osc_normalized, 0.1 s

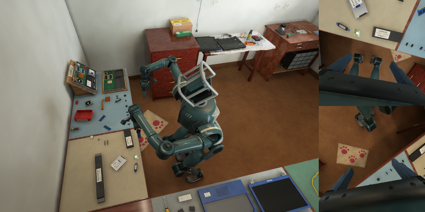R 323 -356 176, 4 18 -98, 42 89 18, 110. L 459 8 204, 0 0 -100, 0 -100 0, 110. Base. Camera 490 718 1228, -17 -64 -75, -97 26 0

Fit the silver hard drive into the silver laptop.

[0.033, -0.009, -0.028, 0.062, 0.023, -0.106, -1.00, 0.000, 0.000, 0.000, 0.000, 0.000, 0.000, -1.00, 0.000, 0.000, 0.000]
